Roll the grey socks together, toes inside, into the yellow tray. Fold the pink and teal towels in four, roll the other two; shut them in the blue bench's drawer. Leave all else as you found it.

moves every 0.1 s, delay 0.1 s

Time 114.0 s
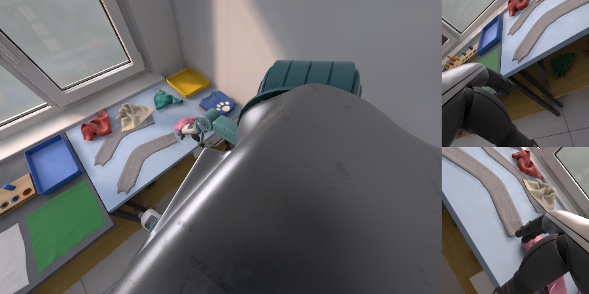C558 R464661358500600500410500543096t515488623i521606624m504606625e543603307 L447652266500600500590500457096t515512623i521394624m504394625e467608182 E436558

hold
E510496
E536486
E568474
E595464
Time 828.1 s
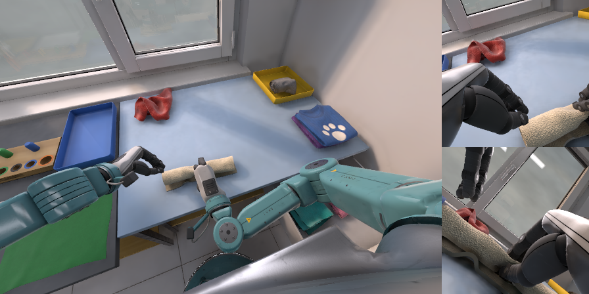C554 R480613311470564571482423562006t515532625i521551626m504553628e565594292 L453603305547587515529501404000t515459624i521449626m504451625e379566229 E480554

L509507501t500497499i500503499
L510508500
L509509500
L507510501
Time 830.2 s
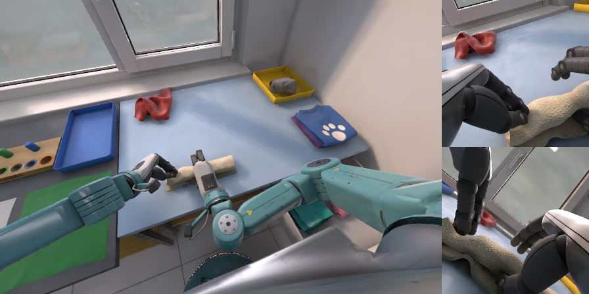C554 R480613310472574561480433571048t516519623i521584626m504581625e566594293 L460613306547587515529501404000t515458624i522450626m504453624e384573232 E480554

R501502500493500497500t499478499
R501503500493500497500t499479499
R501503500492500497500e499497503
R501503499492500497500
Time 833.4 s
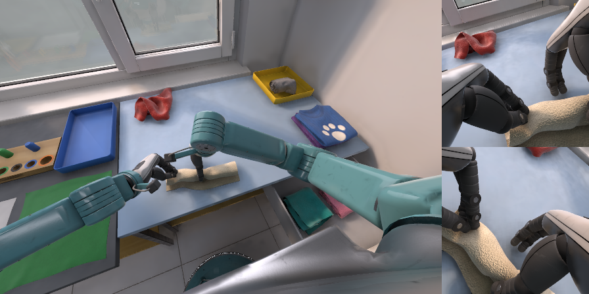C554 R480614310498594467474531591060t515509624i521584625m504585625e556588301 L460613306547587515529501404000t515458624i522450626m504453624e385573232 E480554

R502500494493505497500e497496504
R502500494493505498500e498495504
R502500497496504498500e499496503
hold
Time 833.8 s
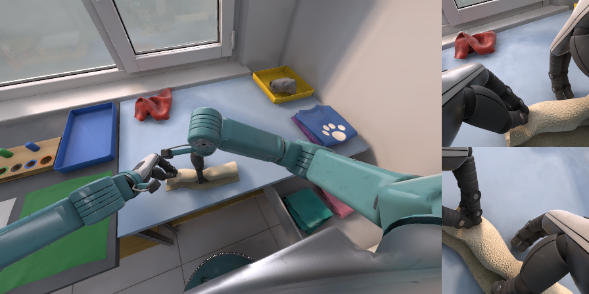C554 R481613307499591460481539590060t515509624i521584625m504585625e555586302 L460613306547587515529501404000t515458624i522450626m504453624e385573232 E480554

hold
Rt500503500i500497500m500497500
Rt500505500i500495500m500495500
Rt500505500i500495500m500495500e502496504
Rt500505500i500495500m500495500
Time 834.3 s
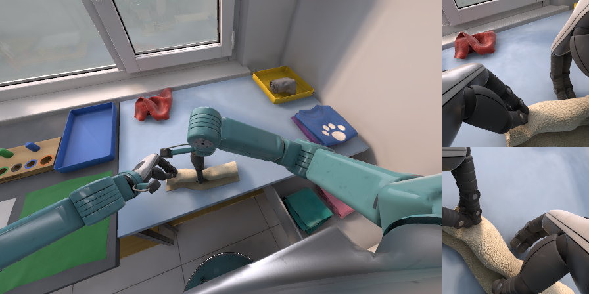C554 R481613307499591459483541590054t515512624i521581625m504581625e555586302 L460613306547587515529501404000t515458624i522450625m504453624e385573232 E480554

Rt500504500i500495500m500495500
Rt500504500i500495500m500495500
Rt500504500i500495500m500495500
Rt500504500i500495500m500495500
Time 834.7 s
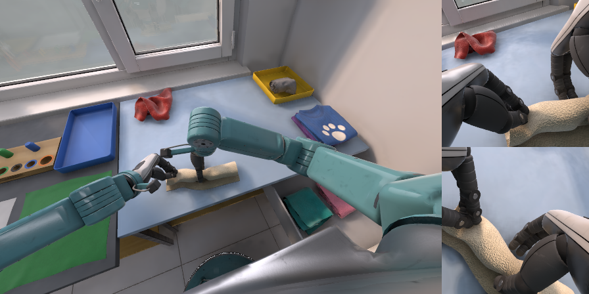C554 R481613307499591459483541590043t516517624i521575626m504575625e555585303 L460613306547587515529501404000t515458624i522450626m504453624e385573232 E480554

Rt499504500i500495500m500495500
Rt499504500i500494500m500495500
Rt500504500i500494500m500495500
Rt500504500i500494500m500495500
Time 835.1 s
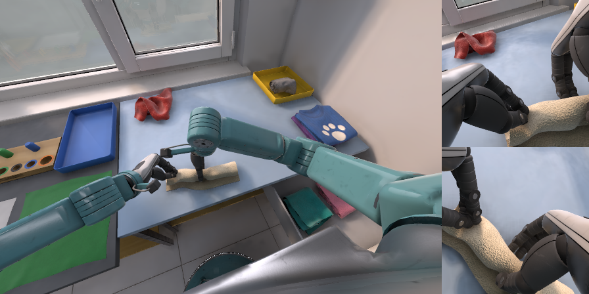C554 R481613307499591459483541590032t515522624i521568626m504569625e555585303 L460613306547587515529501404000t515458624i522450626m504453624e385573232 E480554

Rt500504500i500494500m500495500
Rt500504500i500494500m500495500
Rt500505500i500494500m500495500
Rt500505500i500494500m500495500
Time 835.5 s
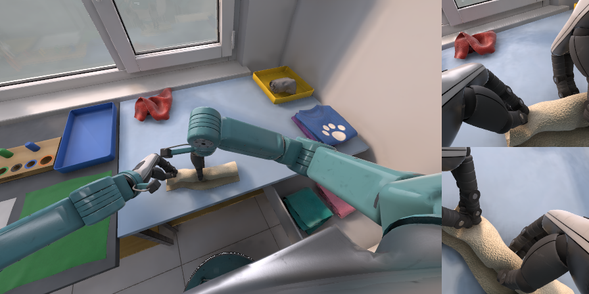C554 R481613307499591459483541590021t515526624i521561626m504563625e555585303 L460613306547587515529501404000t515458624i522450626m504453624e385573232 E480554

Rt500505500i500494500m500495500
Rt500505500i500493500m500495500
Rt500505500i500493499m500495500
Rt500506500i500491498m500494500
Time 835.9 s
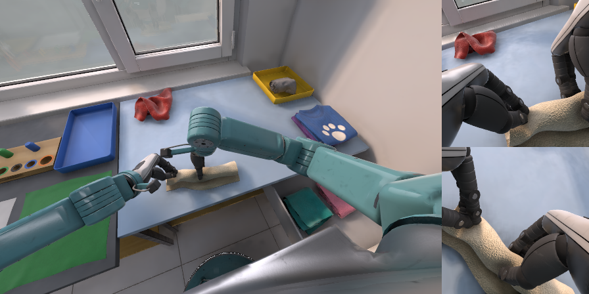C554 R481613307499591459483541590011t515530625i521555627m504557626e555585303 L460613306547587515529501404000t515458624i522450626m504453624e385573232 E480554

Rm500494500
Rt500503499i500496499m500493499
Ri499497499m500492499
Rt500511498i499494498m500497498
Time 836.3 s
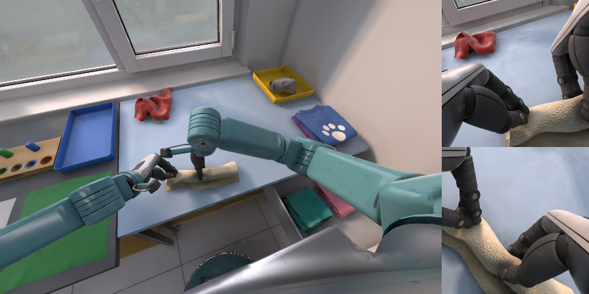C554 R481613307499591459483541590009t516528626i522552626m504552627e555585303 L460613306547587515529501404000t515458624i522450625m504453624e385573232 E480554

Rt500516496i499491497m500497497
Rt501520495i499489496m500496497
Rt501519495
hold
Rt501519495i498489496e503495504
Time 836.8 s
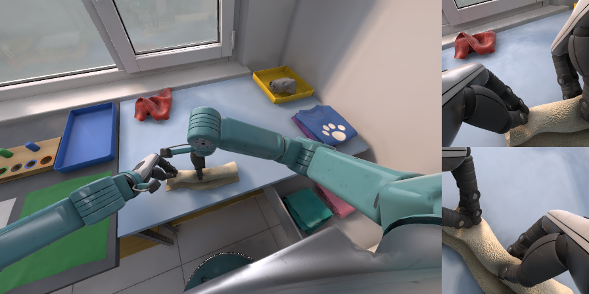C554 R481613307499591459483541590006t516530626i522551626m503552626e555585303 L460613306547587515529501404000t515458624i522450625m504453624e385573232 E480554

R500501500m501494497
R500501500e503493506
Re503493507
hold
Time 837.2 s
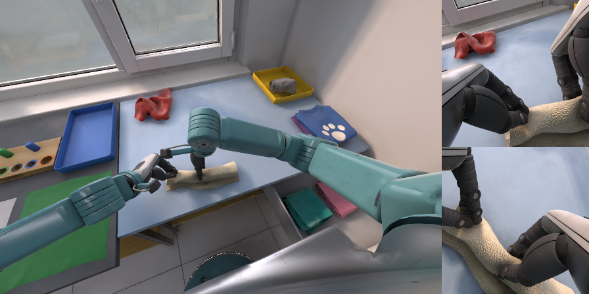C554 R481614307499591459483541590006t516531626i522551626m504552626e556583305 L460613306547587515529501404000t515458624i522450625m504453624e385573232 E480554

Re503495505
hold
R500501500e503493505
Re503493505
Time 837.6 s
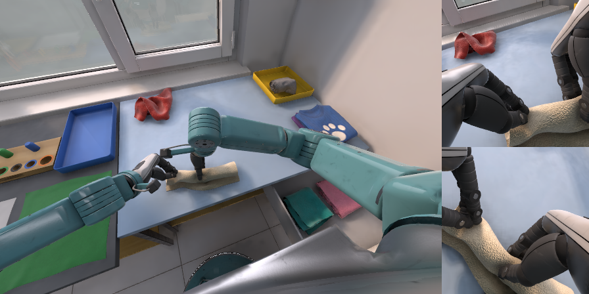C554 R481614307499591459483541590006t516531626i522551626m504552626e557580307 L460613306547587515529501404000t515458624i522450625m504453624e385573232 E480554

hold
hold
hold
R500501500
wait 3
L497495499t501492497i498505498m500499500
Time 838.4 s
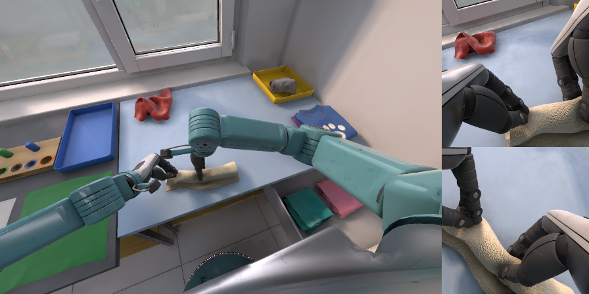C554 R481614307499591459483541590006t516531626i522551626m504552626e557579309 L460613306547587515529501404000t515458624i522450625m504453624e385573232 E480554

L493488499t501504500i500494501m500490502
L487483499502503502500t500518501i500481501m499477502
L484482499504506504500t501519501i501478500m499477501
L484485499506509506500t500518500i499482499m501484500
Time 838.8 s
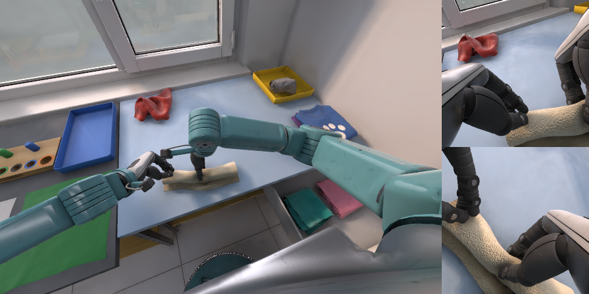C554 R481614307499591458483541590006t516531626i522551626m504552626e557579308 L458610305547587515529501404000t515459624i522447626m504448625e382570231 E480554

L485491500508511508500m501492500
L485495500508512508500
L485495500508512508500
L485495500508512508500
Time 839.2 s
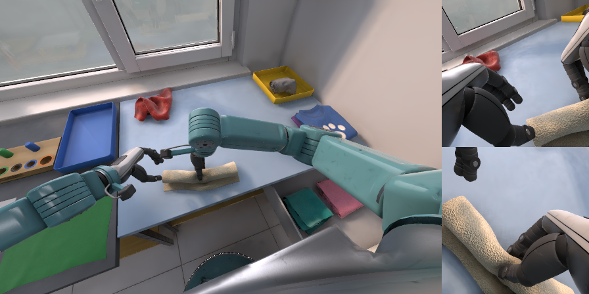C554 R481614307499591458483541590006t516531626i522551626m504552626e557579308 L451604305540590518512514402038t515480624i521426625m504426626e377564226 E480554

L485495500509512508500
L484495501509512509500
L485495500509512509500
L486497500509512507500
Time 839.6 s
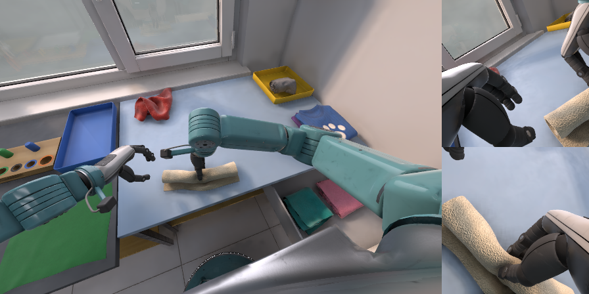C554 R481614307499591458483541590006t516531626i522551626m504552626e557579308 L444602305532592523492527404039t515480624i521426625m504426626e373558221 E480554

L486499501510511506500
L486500501510511506500
L486500501511511505500
L486500502511511505500
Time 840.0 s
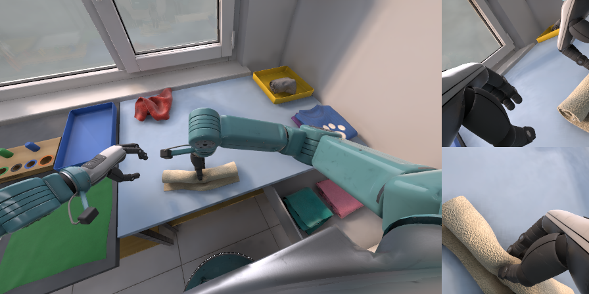C554 R481614307499591458483541590006t516531626i522551626m504552626e557579308 L438601306527591531473538412039t515480624i521426625m504426626e371554215 E480554

L487501501511511505500
L489501501509509504500
L492501501506507503500
L495500501503504502500
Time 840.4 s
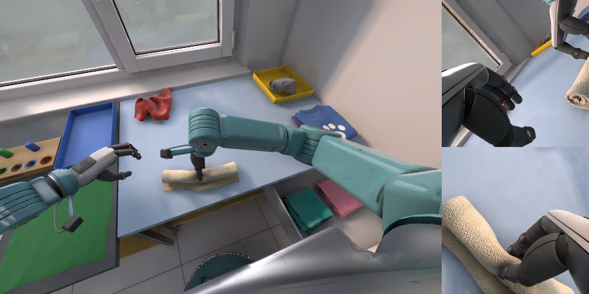C554 R481614307499591458483541590006t516531626i522551626m504552626e557579308 L433601307526588540459548423039t515480624i521426625m504426626e370550212 E480554

hold
hold
hold
R500499500 L501499500
R500494500e500499495 L501494500e501495499
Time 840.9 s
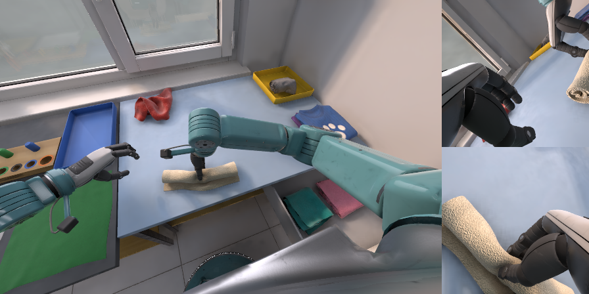C554 R481614307499591458483541590006t516531626i522551626m504552626e557579308 L431601307526587543454550427039t515480624i521426625m504426626e370548212 E480554

R500488500e500495490 L500487500e502488498
R500482499501500501500e500488488 L500481499501500500500e503481498
R501478499e500484488 L500478499e503477498
R501473500e498481489 L500474500e503473498
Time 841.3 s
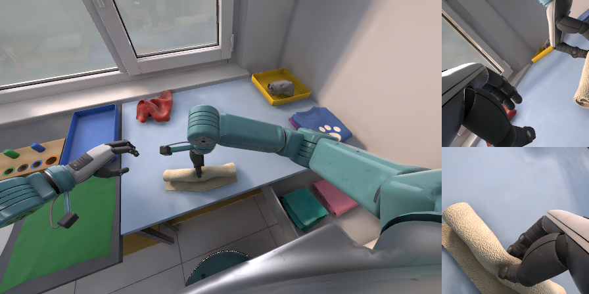C554 R480613310498591459482540590006t516531626i522551626m504552626e556582308 L430600310526586543454551427039t515480624i521426625m504426626e369549214 E480554

R500473500e497480490 L500473500e503472499
R499476500e498479491 L500475500e503474499
R500479500e499480491 L500478500e503475499
R500478501e499480492 L500479500e503475500
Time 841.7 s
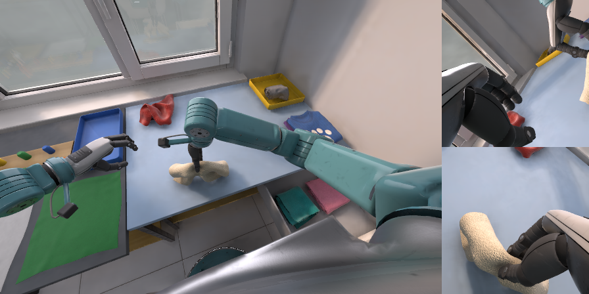C554 R479612314499591459482540590006t516531626i522551626m504552626e554583308 L429599314526586543454551427039t515480624i521426625m504426626e369548218 E480554

R500480500e499480492 L500480500e503477500
R500480500e499480492 L500480500e503477500
R500478500e499480492 L500479500e503475500
R500480500e499480492 L500480500e503476500
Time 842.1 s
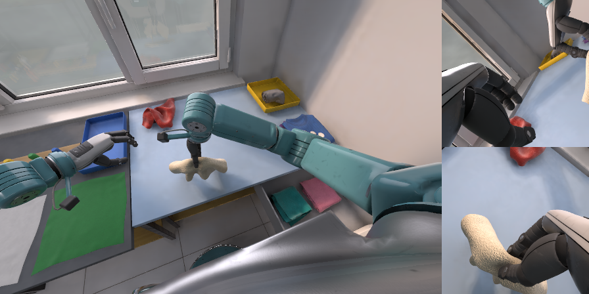C554 R477612318498591459482540590006t516531626i522551626m504552626e552584308 L427599318526586543454551427039t515480624i521426625m504426626e369547222 E480554

R500481500e499480493 L500480500e503476500
R500480500e499480493 L500480500e503476500
R500480500e499480493 L500480500e503476500
R500480500e498480492 L500480500e503477500
